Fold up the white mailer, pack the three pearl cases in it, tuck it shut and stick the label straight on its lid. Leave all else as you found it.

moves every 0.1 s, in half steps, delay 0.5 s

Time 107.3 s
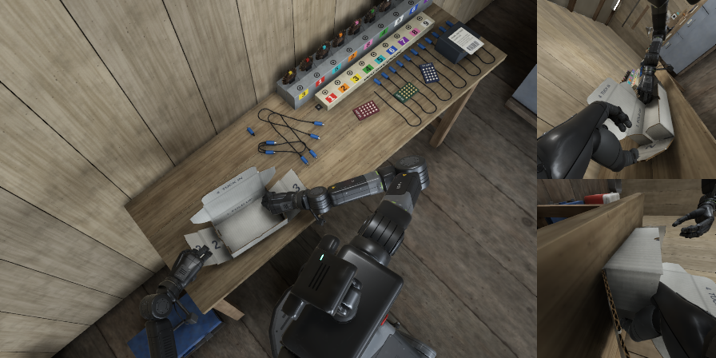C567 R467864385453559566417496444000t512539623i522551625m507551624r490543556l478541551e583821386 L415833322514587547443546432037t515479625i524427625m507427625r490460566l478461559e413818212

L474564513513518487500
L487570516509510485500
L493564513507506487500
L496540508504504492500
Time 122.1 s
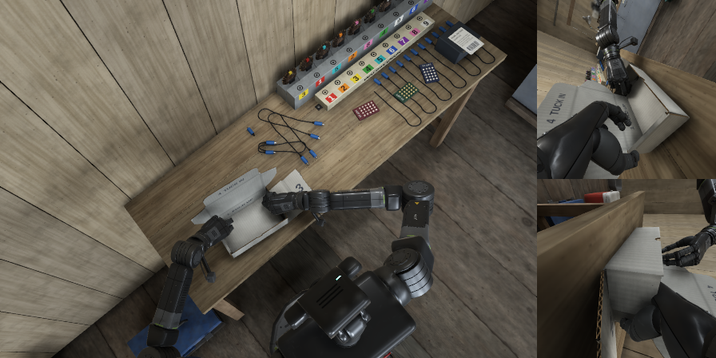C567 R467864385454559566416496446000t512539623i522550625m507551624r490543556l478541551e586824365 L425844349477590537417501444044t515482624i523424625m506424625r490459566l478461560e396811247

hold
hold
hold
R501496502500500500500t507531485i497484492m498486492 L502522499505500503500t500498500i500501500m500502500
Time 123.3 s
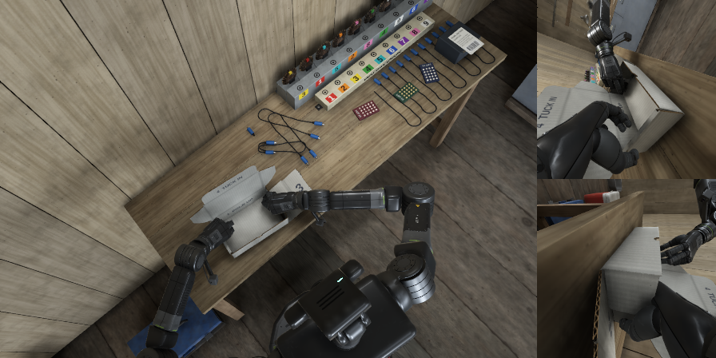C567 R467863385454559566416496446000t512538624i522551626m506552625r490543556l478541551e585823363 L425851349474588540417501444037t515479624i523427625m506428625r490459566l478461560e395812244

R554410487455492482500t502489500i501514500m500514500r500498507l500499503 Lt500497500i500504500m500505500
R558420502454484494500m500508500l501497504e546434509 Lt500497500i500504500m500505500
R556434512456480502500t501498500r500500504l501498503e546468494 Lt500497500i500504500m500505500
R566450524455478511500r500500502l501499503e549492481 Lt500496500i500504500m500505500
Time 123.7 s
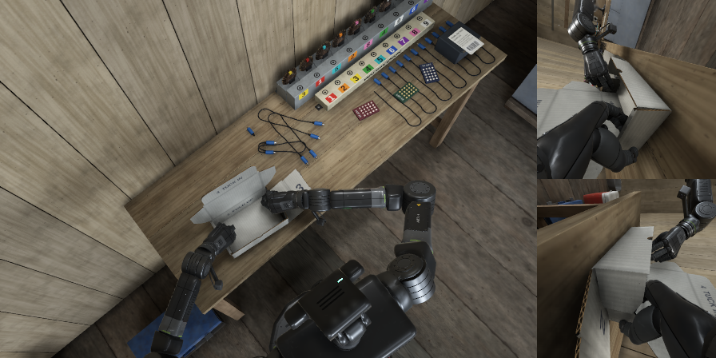C567 R468859385456562565416497447004t512535623i522554625m506555624r490543556l478541551e586820365 L425859349470583546417501444028t515476624i524432625m506434625r490459566l478461560e397817241

R578464537456476515500r500500502 Lt500496500i500504500m500505500
R592484547457478519500 Lt500496500i500504500m500505500
R598500555460480524500l500501501 Lt500496500i500505500m500505500
R603514561463484527500 Lt500501500i500505500m500500499
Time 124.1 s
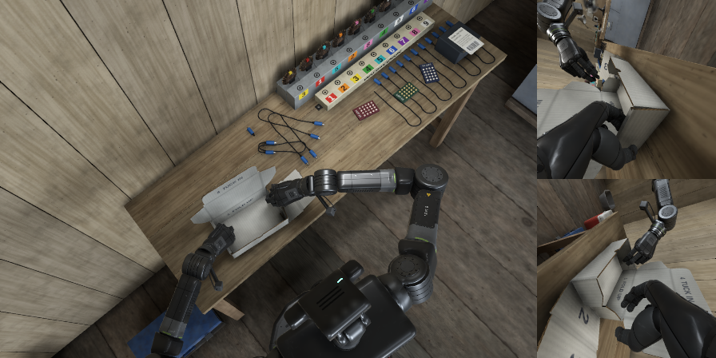C567 R477843381463581546417493445034t514522624i523571625m506571625r490540563l478540556e591804370 L425859349470583547417501445019t515473624i524437625m506440625r490459566l478461560e397817241

R601526562464484529500 Li500505500
R584550556467486526500 Li500505500
R556578547470486527500 Lt501486496i498504498m499507497r500500499l501500499
R527602537475488523500e416578504 Lt503470489i497511494m499514493r500500497l501500497
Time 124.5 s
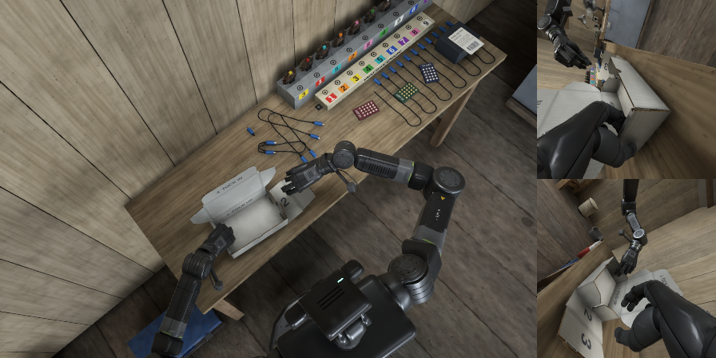C567 R491836386452586516427470439035t515521624i523572625m506572625r490541566l479538558e601804366 L425859349470583547417501445010t515469624i524442625m506446626r490459566l478461560e397817241

R506612526479490522500e392582502 Lt505459479i495517490m498519489
R494586512486494514500e412558502 Lt505461480m498519489r500500497l501500497
R496548501e449528500 Lm497519489r500500497l501499497
Re486506501 Lr500500497
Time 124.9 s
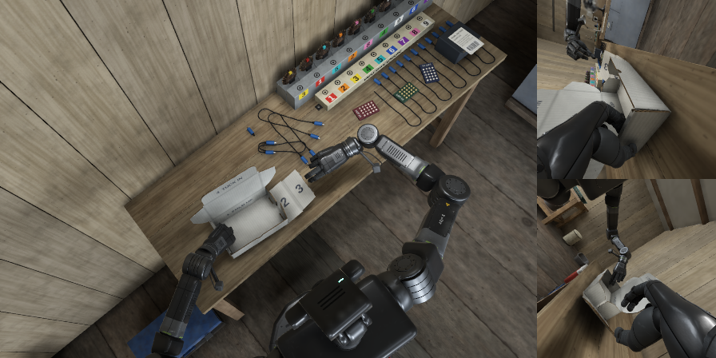C567 R508839396436577491441444441035t515521624i523572625m506572625r490541566l479539559e603810362 L426859349470583547417501445009t515470624i524447626m506446625r490459566l478461560e397817241

Lt505462480r500500497l500500498
Lr500500497l500500498
R499500498
Lm498520488r500499497l500499498
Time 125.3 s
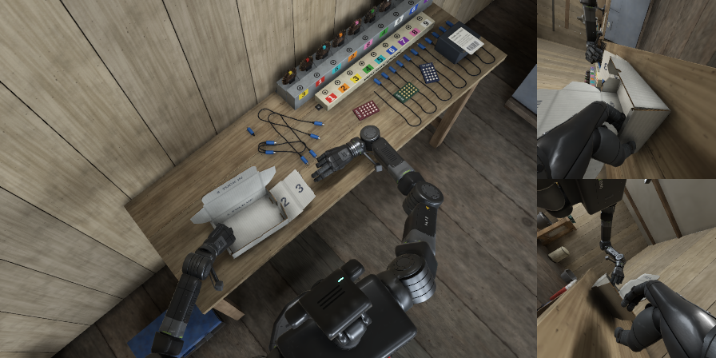C567 R511857401427564476455428447035t515521624i523572625m506572625r490541566l479539559e587823363 L425859349470583547417501444003t515466624i525448624m507448624r490460563l479461557e397817241

L500498497
hold
Lr499499499l500499499
hold
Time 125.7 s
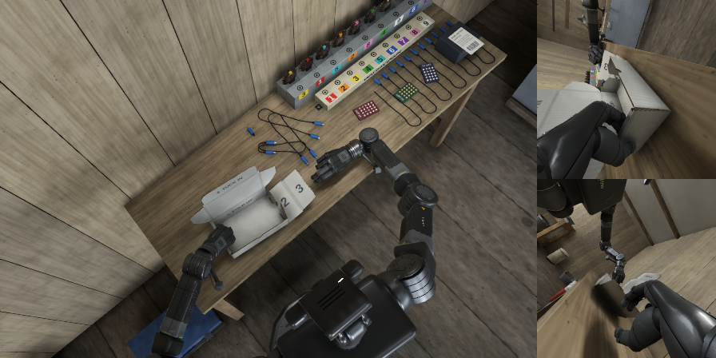C567 R511859401427564476455428447035t515521624i523572625m506572625r490541566l479539559e585824363 L426859349470583547417501444003t515466624i526448624m506448624r490460559l479460553e397817240

hold
R472506474t500496500i500504500m500504500 Lr500498499l500499500
R445510454
R437496448501498502500
R449468462502498506500
R451456465502498506500m500502501 L504498499500500500500
R452454466502498506500m500502501
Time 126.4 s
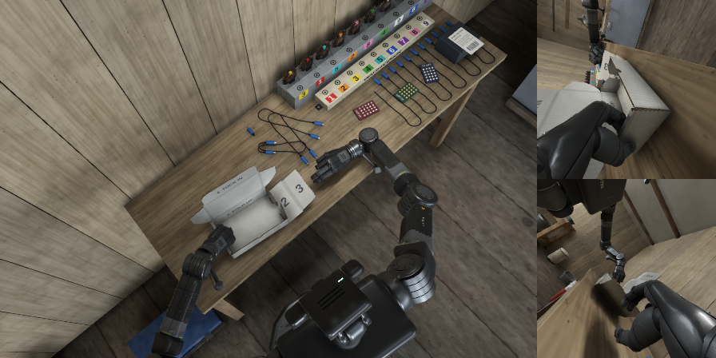C567 R511859401427564476454428447036t515521624i523572625m506572625r490541566l479539559e585824363 L426859349470583547417501444003t515466624i526448624m507448625r490458556l478459551e397817240

R467464478
R486480488
hold
hold
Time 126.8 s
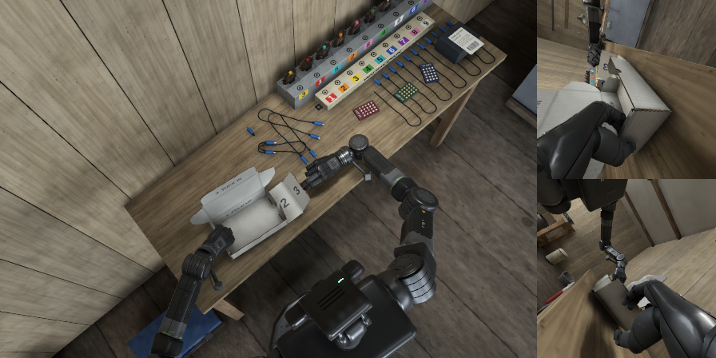C567 R501857393426562476457427447043t514518624i523576625m506575625r490541566l479539559e586827360 L425859348469583547417501444003t515466624i526449624m507448624r490457556l478458551e397816240

hold
hold
R482486487501500504500e500498503
R462476474502498506500
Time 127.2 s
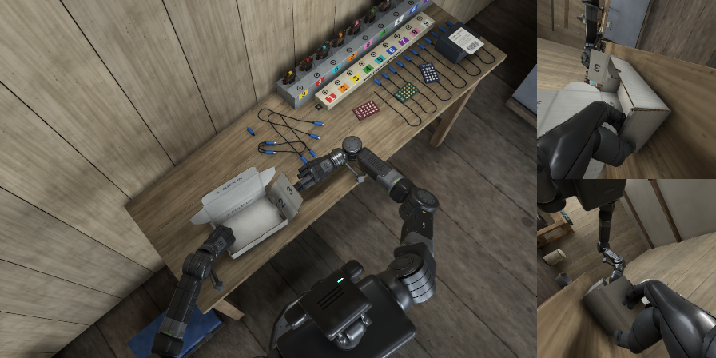C567 R495852390425561476458427446044t514517624i523576625m506577625r490541566l479539559e587827360 L425859348469583547417501444003t515466624i526449624m507448625r490457556l478458551e397817240

R447472466503498507500
R444478463502498506500m501500500
R446486461501498507500 Lt506461480
R447492463501498507500
R452498466503500507500e479514496
R459504471505500503500i501501500m499500500
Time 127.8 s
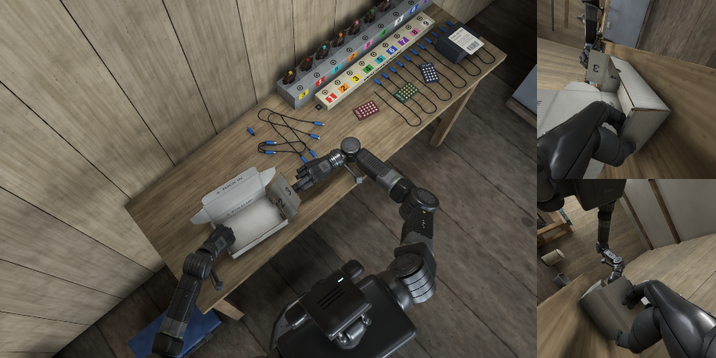C567 R492850388424560476460426445044t514517624i523576625m506577625r490541566l479539559e586827360 L426859348469583547417501444003t515466624i526449624m507448625r490457556l478458551e397817240

R467508475507502499500
R471510477511506494500
R477512478517510483500i500502501
R481512479524514476500
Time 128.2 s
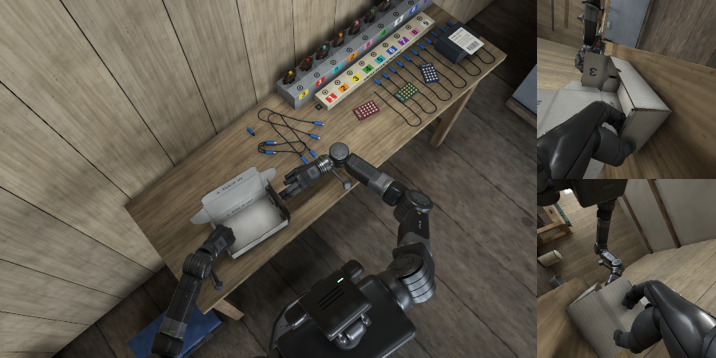C567 R482847382421557475464425444044t514517624i523576625m507577625r490541566l479539559e582830359 L425859348469583547417501444003t515466624i526449624m507448625r490457556l478458551e397817240

R485510481526516472500
R487512484525518470500i500501500
R492512486526520469500e524454524 Lm497520487
R493512488526520469500e518448529
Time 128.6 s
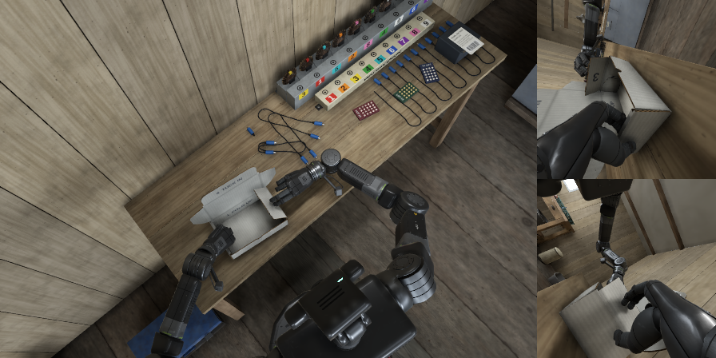C567 R475848377421557478463428442043t514517624i524575625m506577625r490541566l479539559e580831359 L425859348469583547417501444003t515467624i526449624m507448625r490457556l478458551e397817240

R494510492525518470500e505446532
R489508496521518468500
R487508500518518465500i501499500
R487508500517518463500i501498500
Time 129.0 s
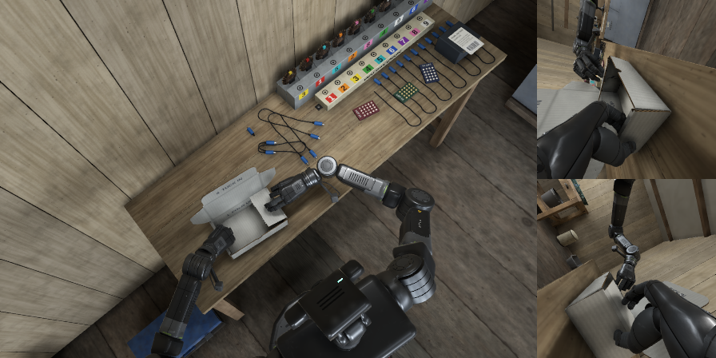C567 R472851375431572495447445436044t514517624i524577626m506577625r490541566l479539559e584827361 L425859348469583547417501444003t515466624i526449624m507448625r490457556l478458551e397817240

R490512500514516463500 L500498500
R491514502510516464500i500498500
R493516501510516464500t501500500
R493516501510516464500
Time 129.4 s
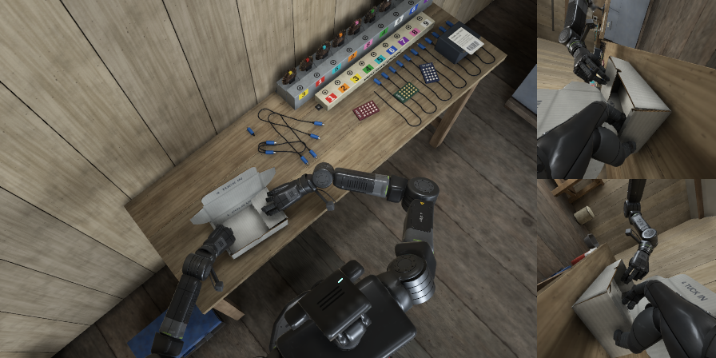C567 R471854374448584515430467437045t514517624i524578625m506577625r490541566l479539559e586817366 L425859348469583547417501444003t516466624i526449624m507448624r490457556l478458551e397817240

R493514501509512467500i499498500
R496510501507510471500
R498506501503506482500
hold
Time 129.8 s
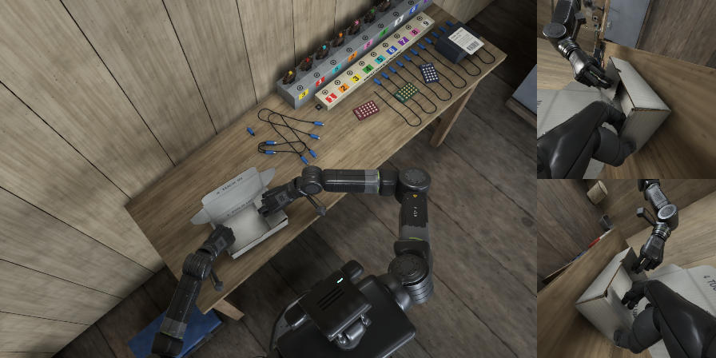C567 R469856374470592527418490443044t514517624i524577626m506577625r490541566l479539559e579811371 L425859348469583547417501444003t516466624i526449624m507448624r490457556l478458551e397817240

hold
hold
R502498499t500503500m500497500
Rt500505500m500495500
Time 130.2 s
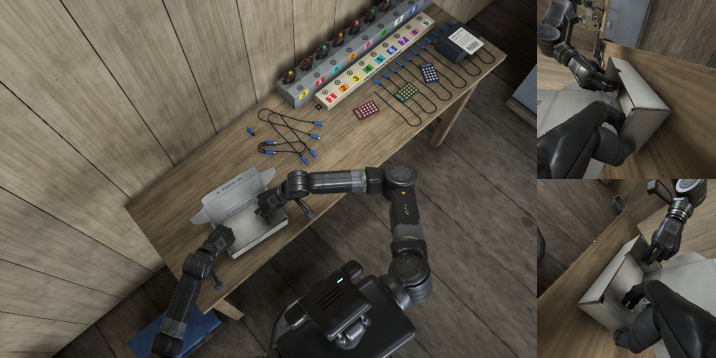C567 R468859375493594533414511450044t515517624i524576625m506577625r490541566l479539559e569809374 L425859348469583547417501444003t516466624i526448624m507448624r490457556l478458551e397817240

R502498499502500499500m500495500 Lt507461479m497521486
R503498500503500497500t500499500m500495500
R504498502503500495500t501514498i500492499m500493498r500500499l500500499
R507496502503502495500t502528492i499486497m500487495r500500497l500500497
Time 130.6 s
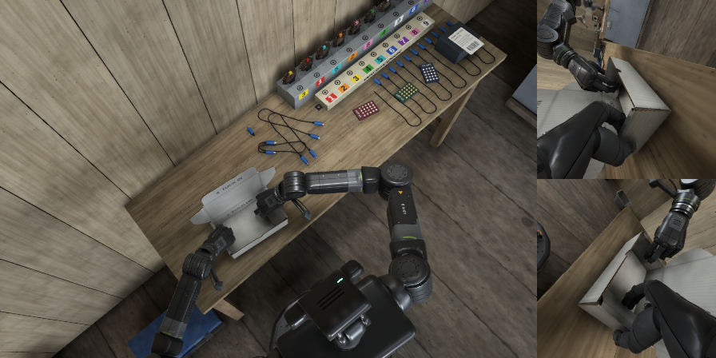C567 R469859375497594533414514451044t515517624i523576625m506577625r490541566l479539559e567808374 L425859348469583547417501444003t516466624i526448624m507448624r490457556l478458551e397817241

R508496504503502495500t501523494i499489498m500490496
R506494501503502497500t501522494i499490498m500490497r500500497
R504492499t501518494i499492498m500492498r500500497l501501498
R504490499t501519494i499491498m500490498l501501498
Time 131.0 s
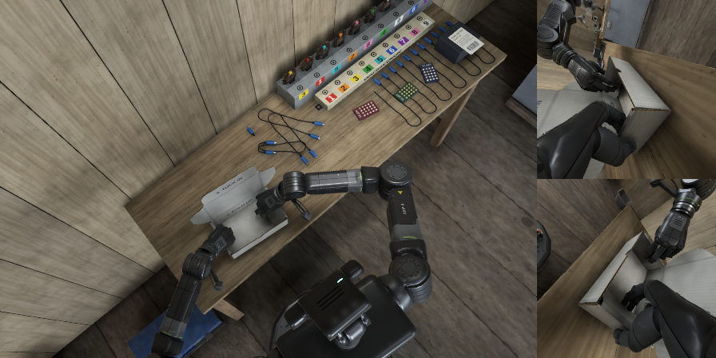C567 R469859375497594534414515451040t515519624i523575626m506573626r490541566l479539559e567808374 L425859348469583547417501444003t516466624i526448624m506448624r490457556l478458551e397817240

R507490502t502521493i499490498m499489497r500501497l500501498
R508492504t502523492i499489497m499488496l500501498
R508494504t502525491i499488497m499487496
R507494502t503526490i499487496m500486495r500501499
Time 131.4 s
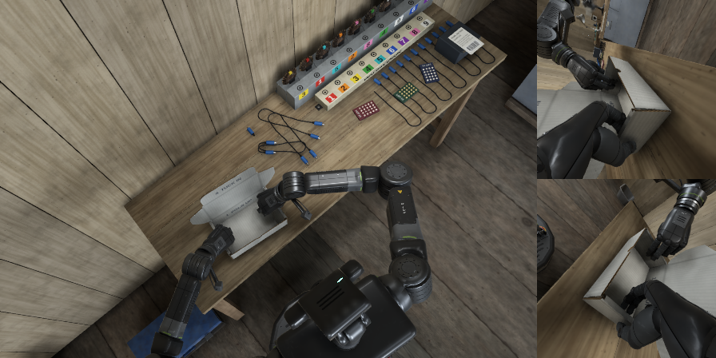C567 R470859376501593536414519453019t516531623i523566624m506565623r490541562l478539556e566807374 L425859348469583547417500444003t516467624i526449624m506448624r490457556l478458551e397816240

Rt503527489i499486496m500484494r500501499
hold
Rt503528488i498485495m499483493r499500499l500500499
Rt503529487
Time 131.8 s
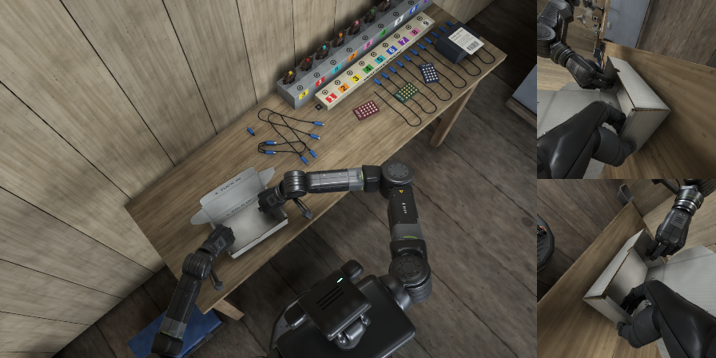C567 R471858376500593536414519453017t515532623i523564624m506564624r490541559l479541553e567807374 L425859348469583547417501444003t516466624i526448624m506448624r490457556l478458551e397817240

Rt503530486i498485494m499483492r500500499
Rt503529487i499486495m499485493
R500498497501500502500m499487495r500501499
R499506498509498511500t502521491i499492497m500491496r500501498l500501499
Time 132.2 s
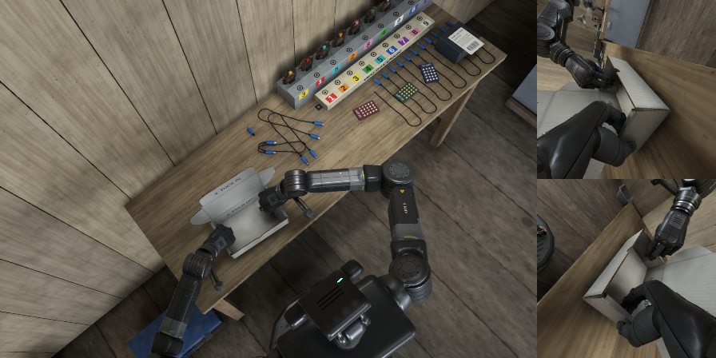C567 R471857377500593536414518453014t516533623i523563625m506563625r490542558l479541553e568807374 L425859348470583547417501444003t516466624i526448624m506448624r490457556l478458551e397817241

R497514497516494523500t501516494i499494498m500493497
R500520497522492534500t500513495i499496498m500494497
R503520495522490536500t500510496i499497499
R506524495520488538500t501509497i500499500m500495498
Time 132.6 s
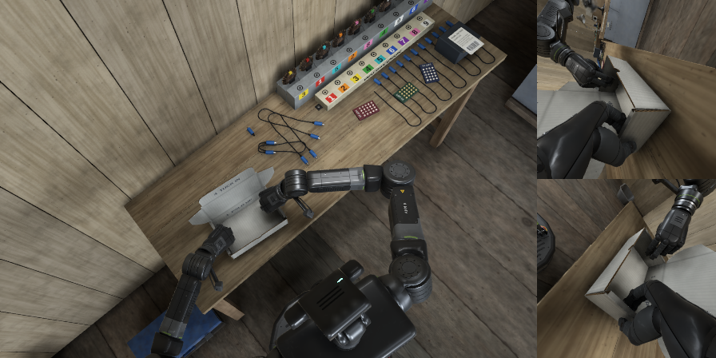C567 R472858377501593536414519453004t516538622i523557623m506558623r490542558l478541552e568806374 L425859348469583547417501444003t516467624i526448624m506448624r490457556l478458551e397816240

R506528495518488535500t501508498i500500501m500496499
R506528495513488528500t502508498m500498499
R505524496506490521500t503509498i500498500m500497500
R503526497502492512500m500498500
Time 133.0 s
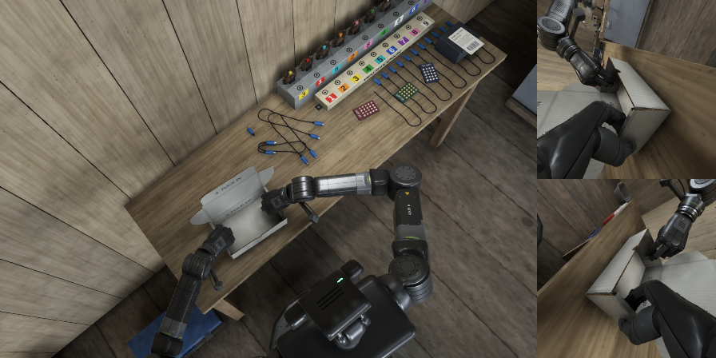C567 R471860378486588545413511452005t515537622i523557623m506558624r490543556l478542551e573809373 L425859348469583547417500444003t516467624i526449624m506448624r490457556l478458551e397816240

R505528496497494505500
R506530495494490505500t502510497m500498499
R507528497492490506500
R505528496499500498500
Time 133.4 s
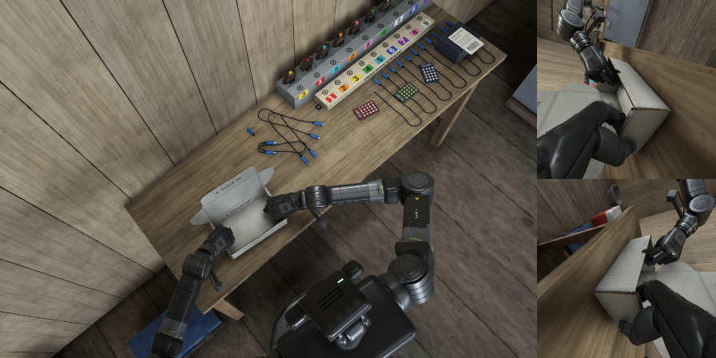C567 R471862377465578553416499446006t513536623i523557624m506557623r490543556l478542551e583814369 L425859348469583547417500444003t516467624i526448624m506448624r490457556l478458551e397816240

R505526496506512488500
R503526497507512487500
hold
Lt506461479m497521485
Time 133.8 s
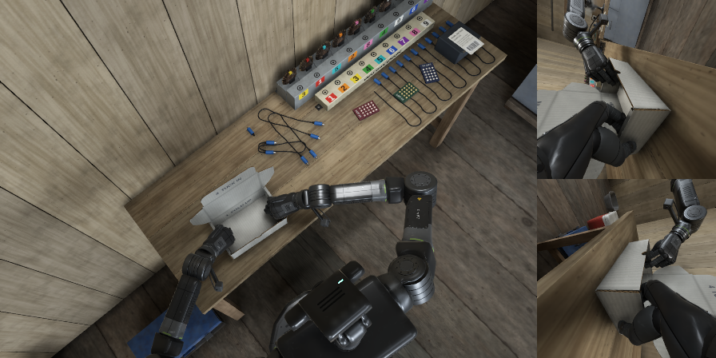C567 R471863377458576550419493442006t513534624i523556624m506555624r490544556l478542551e585813368 L425859348469583547417500444003t516467624i526448624m506448624r490457556l478458551e397816240

R505524496499502498500m500499500
hold
hold
hold
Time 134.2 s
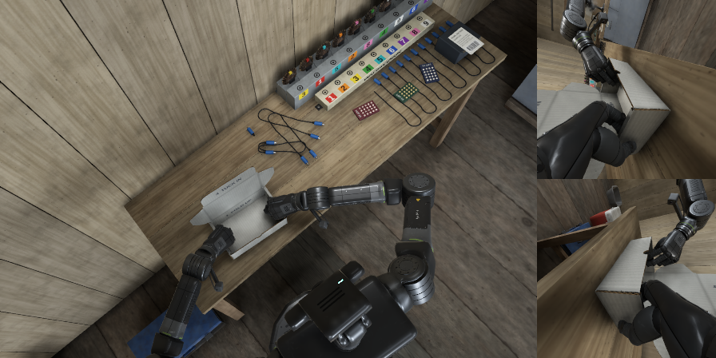C567 R471863378464576554416499445006t513535623i523556624m506555623r490544555l478542551e584815368 L425859348469583547417500444003t516467624i526448624m506448624r490457556l478458551e397817240

R505514496t501505499m500499500 Lt502479492i496509496m498511493
R505504496t500499500m500499500 L503496503t499500500i500501500m500501500
R503494497495500497500i500501500m500501500 L503492503t500501500i500499500m501499500
R502484499493500495500t500498500i500502500m500502500 L501484502t501501500i501498500m501498500
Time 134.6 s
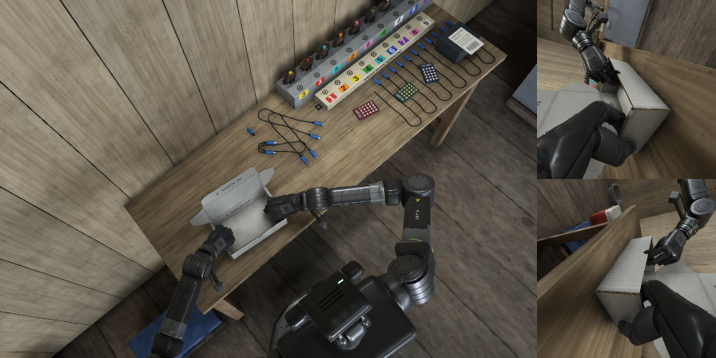C567 R471863378464576554416499446006t513535623i523556624m506556624r490544555l478542551e584816368 L425859348469583547417500444003t516467624i526449624m507449624r490457556l478458551e397817240

R501466502489500493500t501498500i500503500m500503500e491466518 L501466494495500497500t501500499i500497499m501498499
R500450500487500493500t500498500i500503500m500503500 L497448490489498493500t500501500i500497500m500498500
R500440500485500491500t501492500i500510501m500511500r500498502l501498502 L495430491484498490500t500506499i500490500m500488500r500502504l501502502
R500440500484500490500t501486501i500516502m500516501r500498506l500499503 L495426494482498487500t499511500i500485501m500482500r500501503l500501503
R498436501482500487500i500514501m500515501r500500505l501498505 L499446498487500490500t499514500i501482501m500481501r500502507l501502506
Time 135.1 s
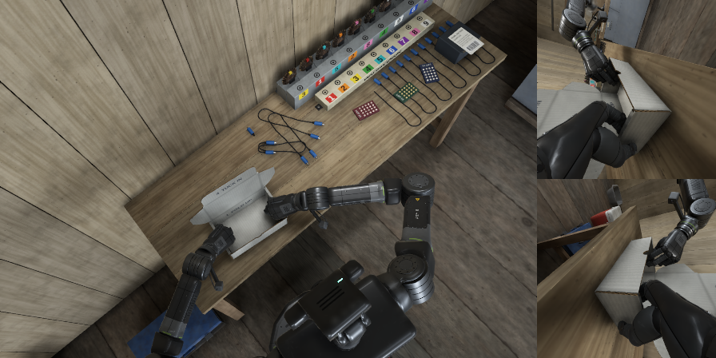C567 R471863377466578553416499446009t513533624i523556624m506556624r490543556l478542551e584815368 L425859348469583547417501444008t515470624i526447625m507447625r490457556l478458551e397817241

R498436501482500487500i500509500r500499503l500500504 Lt499508501i499487501r500500504l500501504
R500454500487500490500r500500502l500499502 L503496497i498493501m499495501r500500504
Rt501499500r500500502l500500502 Li498497500r500500502l500500502
R502496499r500500502 Lr500500502
